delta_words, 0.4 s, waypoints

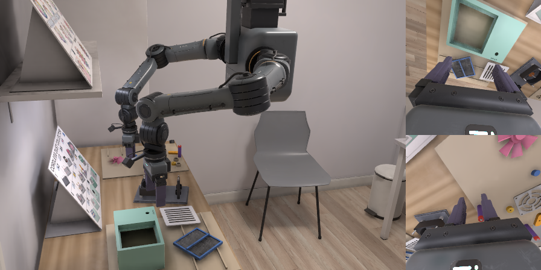R -312 747 1612, 1 100 0, 6 0 100, 36. L -133 615 1055, 0 100 0, -41 0 91, 94. Base. Camera 1653, 1 36 93, 100 -2 0

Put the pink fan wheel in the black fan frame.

R left 96 down 22 away 117 cw 1 L right 0 B500500500
